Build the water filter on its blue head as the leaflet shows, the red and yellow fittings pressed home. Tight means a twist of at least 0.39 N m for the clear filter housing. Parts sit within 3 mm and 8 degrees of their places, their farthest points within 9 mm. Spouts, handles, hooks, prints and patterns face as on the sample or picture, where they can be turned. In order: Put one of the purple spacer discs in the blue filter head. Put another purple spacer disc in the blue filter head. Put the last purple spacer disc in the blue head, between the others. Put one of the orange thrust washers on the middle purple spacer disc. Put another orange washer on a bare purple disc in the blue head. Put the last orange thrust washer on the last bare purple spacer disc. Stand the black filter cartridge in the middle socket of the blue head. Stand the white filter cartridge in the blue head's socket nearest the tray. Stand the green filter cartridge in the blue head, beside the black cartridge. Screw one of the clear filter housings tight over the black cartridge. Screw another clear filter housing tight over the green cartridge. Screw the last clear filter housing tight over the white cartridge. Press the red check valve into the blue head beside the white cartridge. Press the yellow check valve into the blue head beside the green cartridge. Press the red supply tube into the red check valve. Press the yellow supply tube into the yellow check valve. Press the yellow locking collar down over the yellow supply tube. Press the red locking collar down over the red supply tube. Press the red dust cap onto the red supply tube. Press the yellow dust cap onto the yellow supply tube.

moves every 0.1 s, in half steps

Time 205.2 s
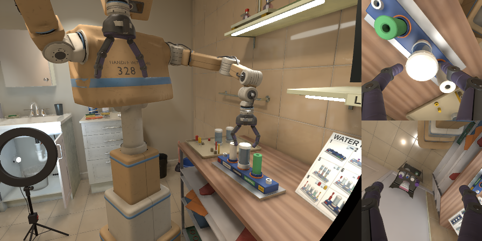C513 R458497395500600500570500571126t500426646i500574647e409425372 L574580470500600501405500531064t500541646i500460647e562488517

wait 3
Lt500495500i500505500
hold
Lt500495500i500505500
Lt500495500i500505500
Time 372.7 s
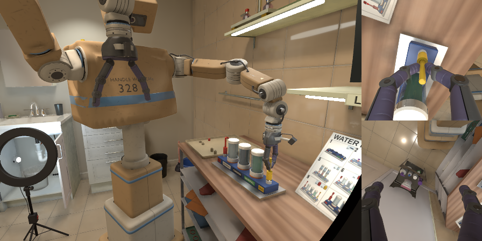C513 R462513379500600500571500570126t500426646i500574647e413441357 L588590435500600500424501435003t500511646i500491647e560496475

Lt500488495
Lt500488495
L497494503
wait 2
Lt500491497i500512495
Lt500497499i500504499
Lt500501500i500499500
Lt500503500i500497500
Lt500505499i500495499
Lt500505499i500494499
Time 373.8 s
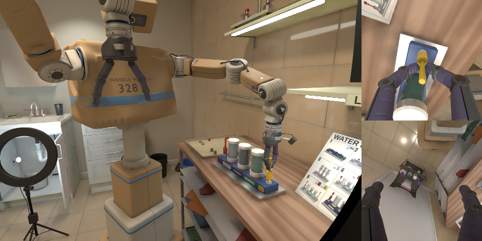C513 R462513380500600500571500570126t500426646i500574647e413441357 L588590435500600500424501435008t500514647i500489647e560495475

Lt500503500
Lt500501500i500497500
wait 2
Lt500503501i500497501
Lt500516505i500484505
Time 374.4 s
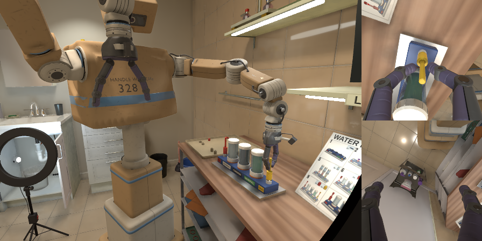C513 R462513380500600500571500570126t500426646i500574647e413441357 L588590435500600500424501435017t500517646i500483646e560495475

Lt500535505i500463505
Lt500546501i500451500
Lt500540496i500456496
Lt500525495
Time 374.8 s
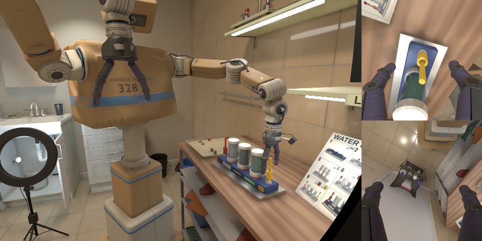C513 R462513380500600500571500570126t500426646i500574647e413441357 L588590435500600500424501435107t500562650i500439650e560495475

Lt500514496
hold
Lt500503499
Lt500499500
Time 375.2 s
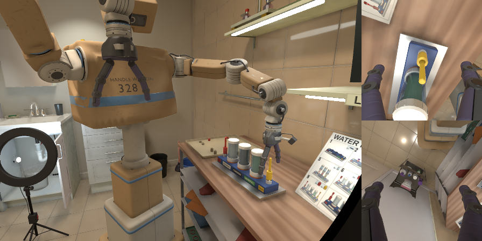C513 R462513380500600500571500570126t500426646i500574647e413441357 L588590435500600500424501435126t500576646i500426647e560495475

L497494503499498498500t500487500i500512499
L495486504499498493500t500487500
L495480504499496490500t500489499i500510499
L495478504498496489500t500493499i500510499
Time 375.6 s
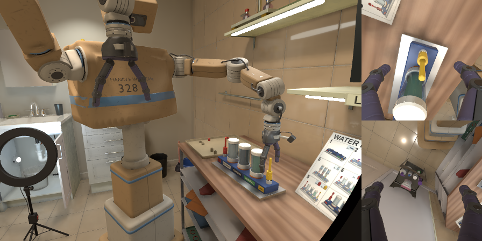C513 R462513380500600500571500570126t500426646i500574647e413441357 L588588435504600500425503434108t500563646i500438647e562494478

L497470505498494489500t500494500i500512500
L499452508498488489500t500494500i500512500
L502442517496482490500t500494500i500513499
L505440527496476493500t500493500i500512494
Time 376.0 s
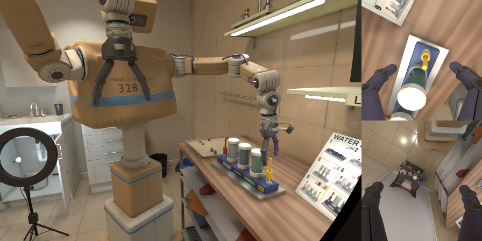C513 R462513379500600500571500570126t500426646i500574647e413441357 L589580436512599499431508428088t500555646i500451646e565488484

L512448540496470495500t500493500i500513490
L516460552496466498500t500492500i500514485e511476543
L519480561496464501500t500492498i500512489e512482550
L517494565494462502500t500492494i500511493e511498552
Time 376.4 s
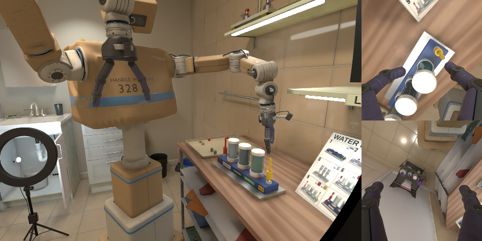C513 R462513380500600500571500570126t500426646i500574647e412441357 L592573446515599498449506414061t500546646i500469633e568483495

L516506566496462501500t500491491i500510498
L514514565496462501500t500489488i500505500
L513518566496462501500t500489489i500505500
L511518565495462504500t500491493
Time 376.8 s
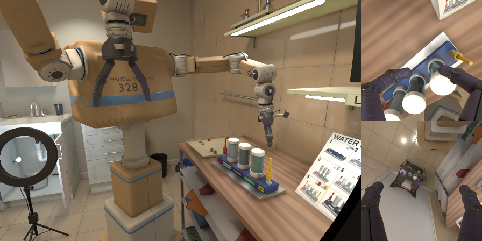C513 R462513380500600500571500570126t500426646i500574647e413441357 L596575459514599498475502403039t500533633i500477631e570485507

L510520563497462508500t500493497
L510518563498462513500t500494499
L506518561499466514500t500495500
L505518560501466513500t500496499i500502499
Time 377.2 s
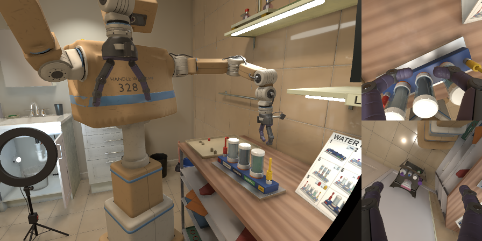C513 R462513380500600500571500570126t500426646i500574647e413441357 L598580472506600499501499400029t500525630i500479631e570488515

L503518561501464510500t500495499i500505498
L501518565499462508500t500501500i500502500
L499520565500462506500t500498499i500504498
L496520565501462502500t500500501i500497501
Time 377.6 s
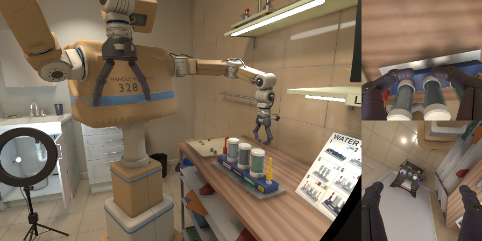C513 R462513380500600500571500570126t500426646i500574647e413441357 L599585485500600500527500404024t500523629i500482630e569491523

L496518565502462499500
L494518563499462498500
L491520566500462500500
L489520566500460500500
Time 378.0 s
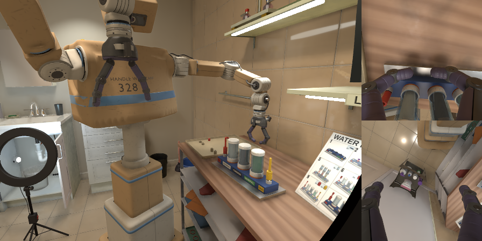C513 R462513380500600500571500570126t500426646i500574647e413441357 L599589499500600500552500415026t500522630i500479630e566493533

L489520566500460500500
L487518564500462500500
L484520567500462500500
L482520564502462499500
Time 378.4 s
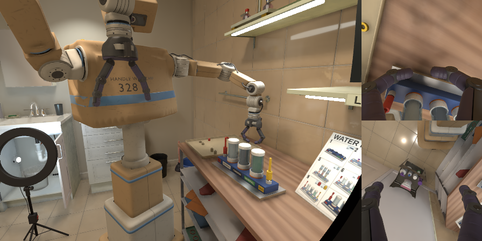C513 R462513380500600500571500570126t500426646i500574647e413441357 L596594512500600500574500432026t500522630i500479630e562494542

L480520563500462497500
L479518564499462498500
L477518565500460500500
L476520564500460500500
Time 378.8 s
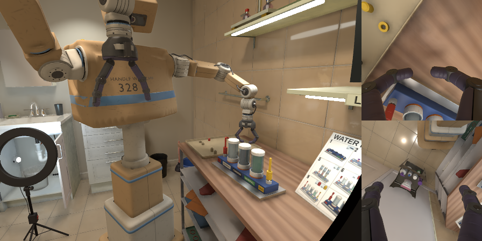C513 R462513380500600500571500570126t500426646i500574647e413441357 L593599525500600500589500455026t500522630i500479630e558494550

L475520562500462500500
L472522562500462500500
L472522559500462500500
L471524560500460500500
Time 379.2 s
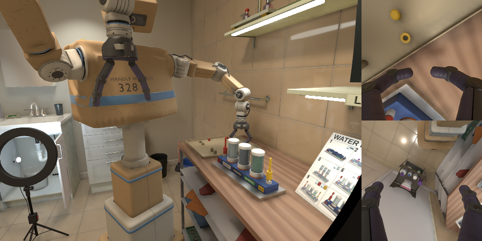C513 R462513380500600500571500570126t500426646i500574647e413441357 L588604538500600500598500481026t500522630i500479630e554494555

L471524555499464498500
L471528552500466500500
L478528538500474500500
L486528523500484500500
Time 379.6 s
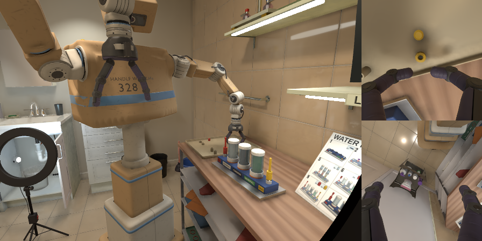C513 R462513380500600500571500570126t500426646i500574647e413441357 L583610548500600500600500505026t500522630i500479630e552494557

L491518508502494499500
L496506501
hold
L498496501499500498500
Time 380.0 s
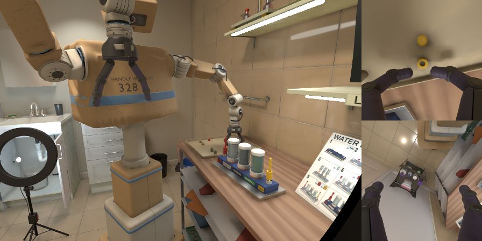C513 R462513380500600500571500570126t500426646i500574647e413441357 L582613549500600501600500508026t500522630i500479630e553495557

hold
hold
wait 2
L497496497
L499496496
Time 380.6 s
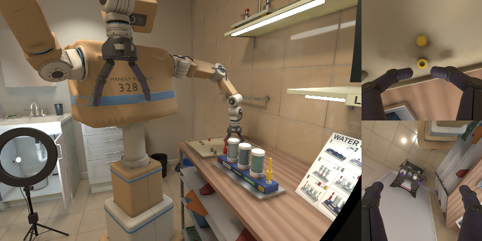C513 R462513380500600500571500570126t500426646i500574647e413441357 L582613549500600500600500508026t500522630i500479630e552495557

hold
hold
hold
L497506500
L499516498
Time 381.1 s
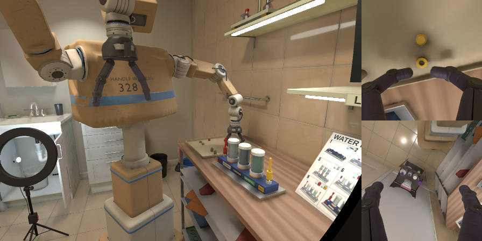C513 R462513380500600500571500570126t500426646i500574647e413441357 L583614549500600500600500508026t500522630i500479630e553496556

L499526498
L497528500
L496526501
L496516501500500500500
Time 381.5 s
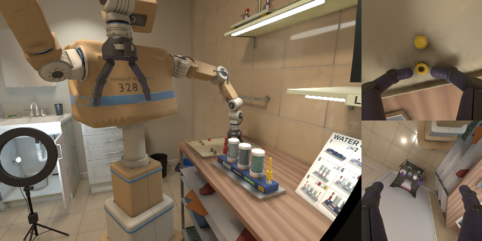C513 R462513380500600500571500570126t500426646i500574647e413441357 L583620549500600500600500508026t500522630i500479630e555500553

L497506500
L497500500
hold
Lt500494500i500505500
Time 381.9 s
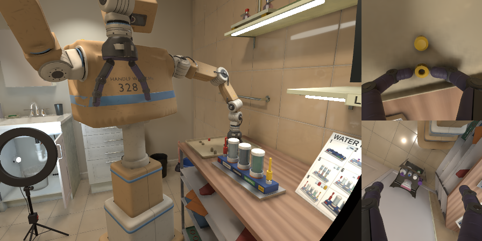C513 R462513380500600500571500570126t500426646i500574647e413441357 L583621549500600500600500508026t500522630i500479630e555501552

hold
hold
Lt500500499i500502500
Li500503499
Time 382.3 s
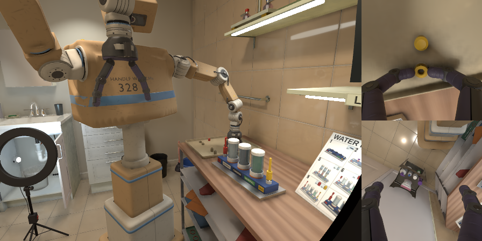C513 R462513380500600500571500570126t500426646i500574647e413441357 L583621549500600500600500508018t500517631i500482631e555501552

Lt500499498i500506497
Lt500496498i500508496
L497492500i500506497
L497484500t500495498i500506498
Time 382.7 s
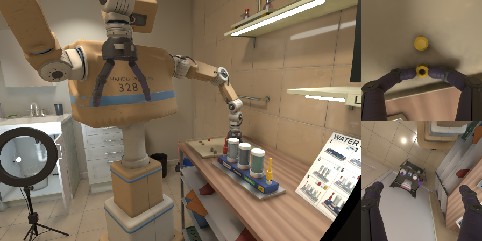C513 R462513380500600500571500570126t500426646i500574647e413441357 L583621549500600500600500508016t500517629i500485629e555501552

L497474500t500495498
L498466501i500507497
L497466500t500495498
L497470500i500508497
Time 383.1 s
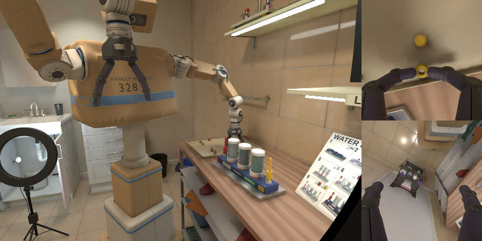C513 R462513380500600500571500570126t500426646i500574647e413441357 L583615549500600500600500508016t500517630i500484630e553497555

L497482500
hold
hold
L499486496500504500500
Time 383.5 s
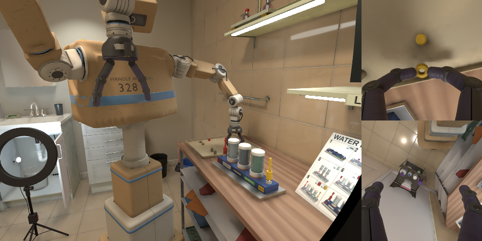C513 R462513380500600500571500570126t500426646i500574647e413441357 L583613549500600500600500508015t500517630i500484630e553496556

L502476487500510500500
L507468472500518500500
L511466455500528500500
L513468446500534500500
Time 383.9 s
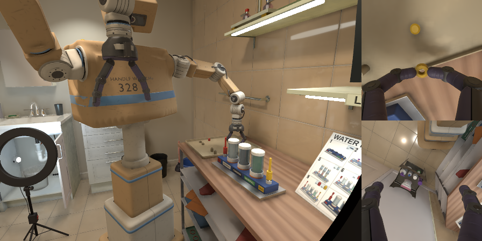C513 R462513380500600500571500570126t500426646i500574647e413441357 L584608543500600500600500495015t500517630i500484630e553494557

L515470439500538500500
L517472434500540500500
L517474437500540500500
L514476437500540500500
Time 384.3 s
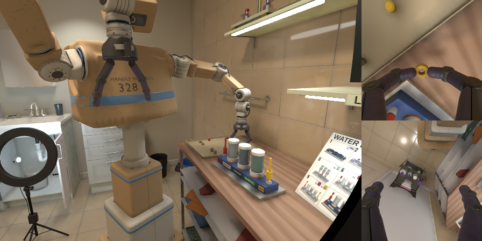C513 R462513380500600500571500570126t500426646i500574647e413441357 L588603531500600500595500468015t500517630i500484630e555495553

L515476436500540500500
L516478433500540500500
L517478434502540499500e529498454
L514478437502540499500e529500454
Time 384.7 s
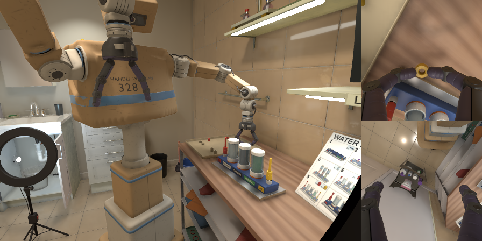C513 R462513380500600500571500570126t500426646i500574647e413441357 L592599517500600500582500443015t500517630i500484630e560495546

L515476436500540500500e526496451
L510478435500540500500e525500449
L513476433500538500500e523498445
L510480435502538499500
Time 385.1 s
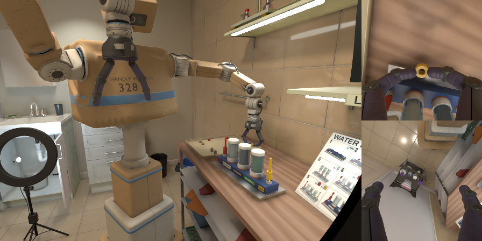C513 R462513380500600500571500570126t500426646i500574647e413441357 L595595504500600500563500422015t500517630i500484630e564495537

L511478434500540500500
L510478435500540500500
L510478435502540499500
L509478434500540494500
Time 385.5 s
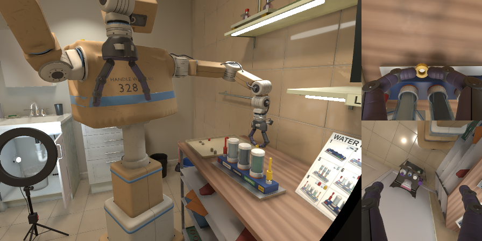C513 R462513380500600500571500570126t500426646i500574647e413441357 L598591491501600501538500408015t500517630i500484630e568494526

L507478435499538493500
L504478438499538490500
L503478439501536486500
L500478439503536482500
